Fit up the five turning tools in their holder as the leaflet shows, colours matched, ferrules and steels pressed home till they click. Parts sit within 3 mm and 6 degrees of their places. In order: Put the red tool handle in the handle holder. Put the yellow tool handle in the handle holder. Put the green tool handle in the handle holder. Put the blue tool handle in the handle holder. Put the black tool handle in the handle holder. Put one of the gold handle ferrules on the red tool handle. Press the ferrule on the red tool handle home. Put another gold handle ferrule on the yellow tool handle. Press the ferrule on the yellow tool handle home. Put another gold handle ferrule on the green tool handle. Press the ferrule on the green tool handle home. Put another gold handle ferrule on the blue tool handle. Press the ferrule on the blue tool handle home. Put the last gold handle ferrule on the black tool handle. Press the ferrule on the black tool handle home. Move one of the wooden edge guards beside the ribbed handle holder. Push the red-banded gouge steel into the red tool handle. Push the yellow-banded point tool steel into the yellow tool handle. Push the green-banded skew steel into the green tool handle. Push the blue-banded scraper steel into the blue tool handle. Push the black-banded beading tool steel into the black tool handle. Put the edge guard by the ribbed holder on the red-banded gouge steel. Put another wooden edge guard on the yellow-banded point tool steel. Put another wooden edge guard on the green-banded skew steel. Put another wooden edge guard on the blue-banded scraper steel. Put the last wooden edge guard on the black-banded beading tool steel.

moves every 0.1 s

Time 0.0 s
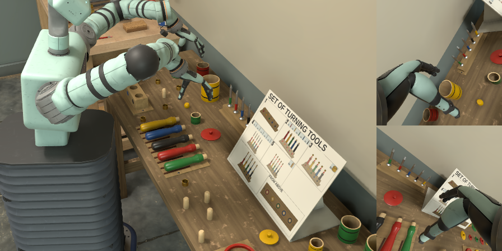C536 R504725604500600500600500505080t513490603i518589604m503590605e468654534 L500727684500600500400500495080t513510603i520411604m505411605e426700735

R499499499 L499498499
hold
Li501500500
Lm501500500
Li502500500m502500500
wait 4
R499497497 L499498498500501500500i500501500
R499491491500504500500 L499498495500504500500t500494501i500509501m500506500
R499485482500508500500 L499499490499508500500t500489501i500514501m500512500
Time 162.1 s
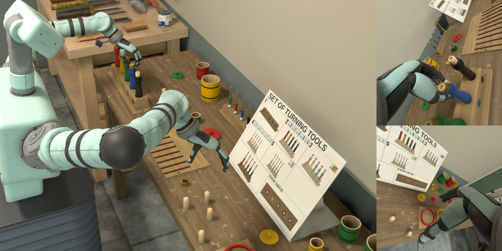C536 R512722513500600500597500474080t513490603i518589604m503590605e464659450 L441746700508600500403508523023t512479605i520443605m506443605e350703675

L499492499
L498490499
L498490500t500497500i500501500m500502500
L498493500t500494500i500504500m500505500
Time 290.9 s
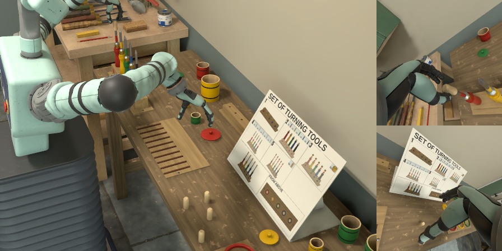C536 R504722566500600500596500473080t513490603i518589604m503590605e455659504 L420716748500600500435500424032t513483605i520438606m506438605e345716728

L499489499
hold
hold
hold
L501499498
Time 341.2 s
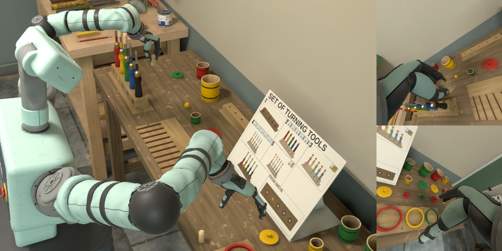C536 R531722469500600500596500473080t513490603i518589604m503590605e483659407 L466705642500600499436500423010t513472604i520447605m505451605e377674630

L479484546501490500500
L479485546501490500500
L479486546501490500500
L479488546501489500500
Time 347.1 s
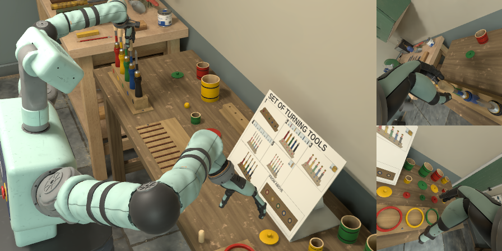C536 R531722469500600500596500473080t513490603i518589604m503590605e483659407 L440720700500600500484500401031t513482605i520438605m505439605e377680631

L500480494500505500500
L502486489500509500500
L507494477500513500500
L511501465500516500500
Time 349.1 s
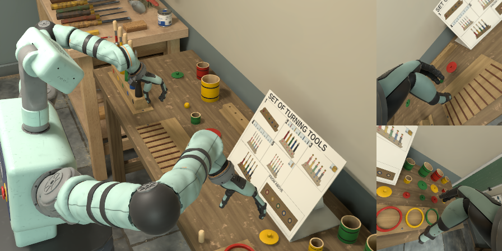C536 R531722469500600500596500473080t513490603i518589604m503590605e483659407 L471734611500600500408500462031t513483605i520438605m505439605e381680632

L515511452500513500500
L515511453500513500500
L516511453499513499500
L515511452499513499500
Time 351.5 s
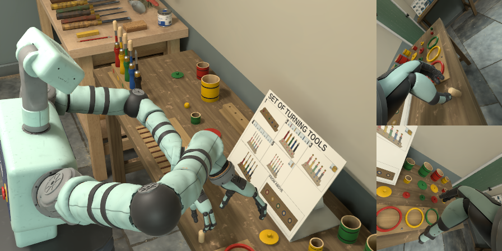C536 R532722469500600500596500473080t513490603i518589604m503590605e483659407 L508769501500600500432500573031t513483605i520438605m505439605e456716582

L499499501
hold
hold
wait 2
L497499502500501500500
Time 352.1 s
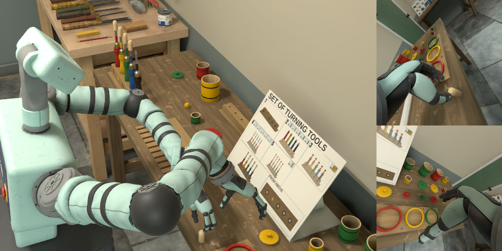C536 R532722468500600500596500473080t513490603i518589604m503590605e483659407 L508769501500600500432500573031t513483605i520438605m505439605e455717582

hold
hold
hold
L500506501
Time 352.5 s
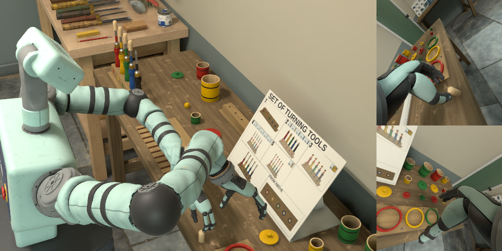C536 R532722469500600500596500473080t513490603i518589604m503590605e483659407 L508769501500600500433500574031t513483605i520438605m505439605e455717582

L501513501
L500517501
L500518502
L499515501
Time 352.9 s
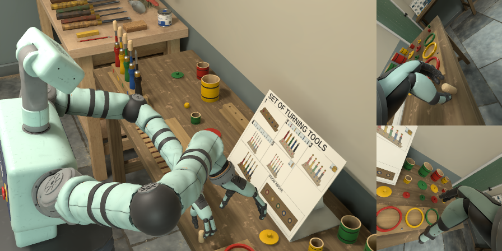C536 R532722468500600500596500473080t513490603i518589604m503590605e483659407 L508777502500600500433500574031t513483605i520438605m505439605e454721581

L498511500
L498505500
hold
hold
Lt500496500i500503500m501503500
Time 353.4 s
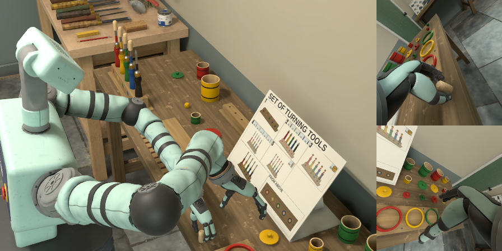C536 R532722468500600500596500473080t513490603i518589604m503590605e483659407 L508781502500600500433500574031t513483605i520438605m505439605e454724580

Lt500494500i500505500m501505500
Li500505500
Lt500495500i500505500m500505500
Lt500496500i500505500m500505500
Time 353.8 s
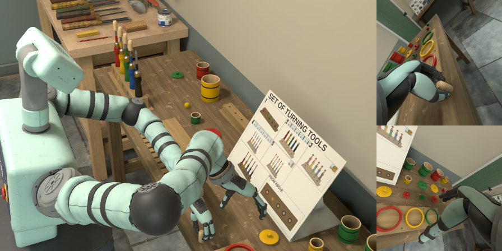C536 R532722469500600500596500473080t513490603i518589604m503590605e483659407 L508781502500600500433500574019t513476605i520444605m506445605e454723580

Lt500496500i500505500m500505500
Lt500495500i500506500m500505500
Lt500495500i500506500m500506500
Lt500498499i499501499m500501499
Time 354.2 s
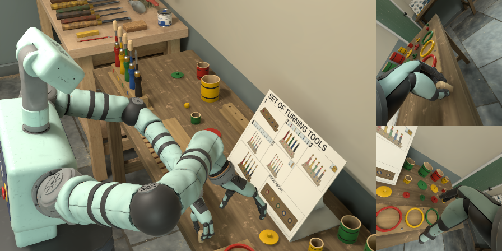C536 R532722468500600500596500473080t513490603i518589604m503590605e483659407 L508780502500600500433500574012t513474605i521449606m506449606e454723580

Lt501494498i499502499m499502499
Lt501489496i498504498m499503497
Lt501488496m499505498
Li499506498
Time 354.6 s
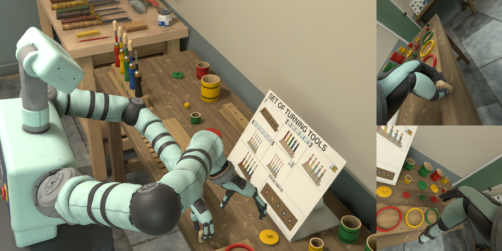C536 R532722469500600500596500473080t513490603i518589604m503590605e483659407 L508781502500600500433500574011t513472604i520448605m505449605e454723580

Li499507498
hold
hold
L498487504500498500500
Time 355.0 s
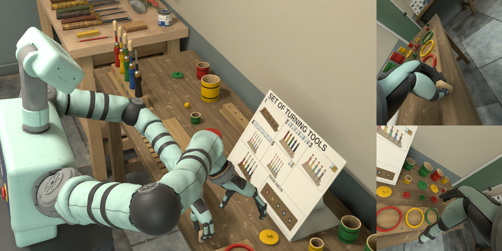C536 R532722468500600500596500473080t513490603i518589604m503590605e483659407 L508780502500600500432500574010t513472604i520448605m505450605e454723580

L496475509500496500500
L492470521500494500500
L487469533500492500500
L485470541500492500500
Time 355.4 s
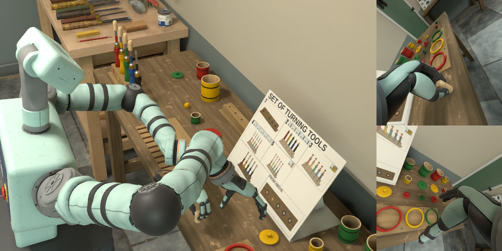C536 R532722468500600500596500473080t513490603i518589604m503590605e483659407 L505767513501600500425501566010t513472604i520448605m505450605e452717591

L484471544500492500500
L484474545500493501500
L484476545500493501500
L483476546501493501500t500491497
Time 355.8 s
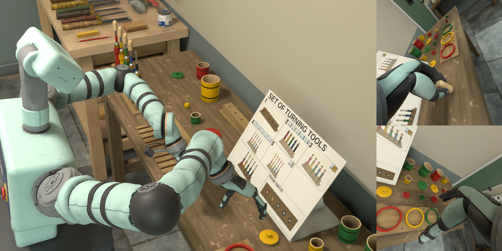C536 R532722469500600500596500473080t513490603i518589604m503590605e483659406 L498756533501600499418501557010t513472604i520448605m505450605e442709608

L483477547501494501500
L483477547500494501500
L483478547500494501500
L483479547500494500500
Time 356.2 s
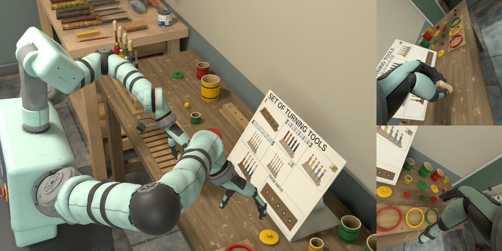C536 R531722469500600500596500473080t513490603i518589604m503590605e483659406 L491747553501600500413501550010t512472604i520449605m505450605e427700622

L483480547500493500500
L483479547501493501500
L483479547501494501500
L484480548500494501500
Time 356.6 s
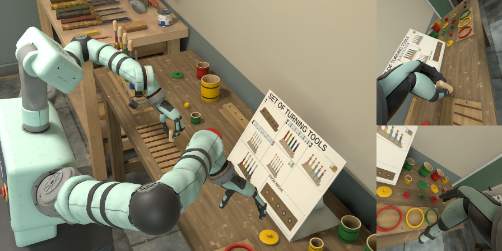C536 R531722469500600500596500473080t513490603i518589604m503590605e483659407 L485739571501600500409501542010t512472604i520449605m505450605e408692630

L484481548500494501500
L483481548500494500500
L483481548500494500500
L483481547500493501500
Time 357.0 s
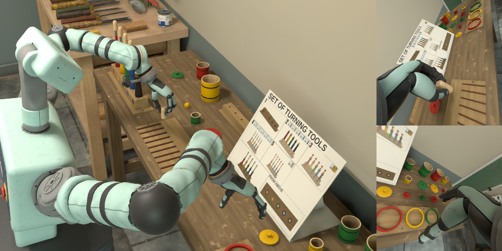C536 R531722469500600500596500473080t513490603i518589604m503590605e483659407 L477730595501600499405501532010t512472604i520449605m505450605e390685633

L483481547501493501500
L483482547501494500500
L484483547500494500500
L484483547500494500500
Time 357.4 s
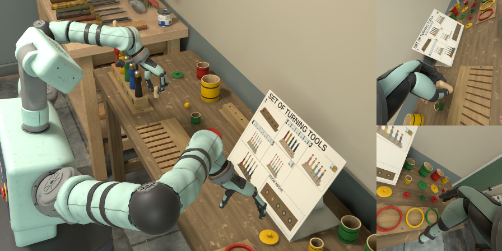C536 R531722469500600500596500473080t513490603i518589604m503590605e483659407 L470723617501600500403501523010t512472604i520449605m505450605e376679631

L483483547501493501500
L483483547501493501500
L483483547500494500500
L483484548500493500500
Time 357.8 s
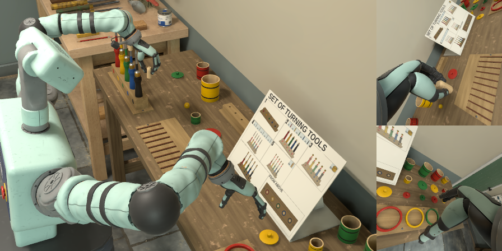C536 R531722469500600500596500473080t513490603i518589604m503590605e483659407 L463716638500600499401500513010t512472604i520449605m505450605e369676629

L483485548501493500500
L483486547501493500500
L483487547501493500500
L483488548501492500500
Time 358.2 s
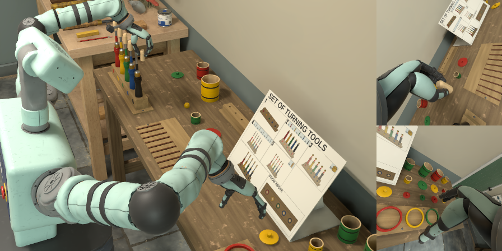C536 R531722469500600500596500473080t513490603i518589604m503590605e483659407 L457711657501600500400501504010t512472604i520449605m505450605e368676629

L483489548501492501500
L483492547501491501500e514504504
L485496544501491500500e516503504
L488502533501491500500
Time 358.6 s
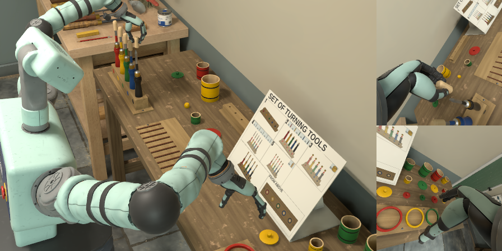C536 R531722469500600500596500473080t513490603i518589604m503590605e483659407 L449708680501600499401501489010t512472604i520449605m505450605e374678630

L492506520501492501500
L496505509
hold
L500498499501499500500
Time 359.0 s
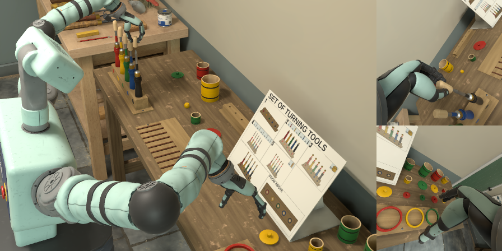C536 R531722469500600500596500473080t513490603i518589604m503590605e483659407 L448710685500600500401500484010t512472604i520449605m505450605e375679631

hold
hold
L499500498
L500502497
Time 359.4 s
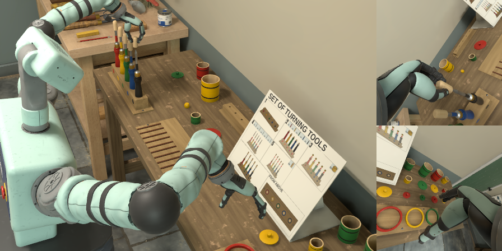C536 R531722469500600500596500473080t513490603i518589604m503590605e483659407 L448711684500600500401500483010t512472604i520449605m505450605e375679631

L500502497
L500502497
L500502498
L500502498t500491498i499507498
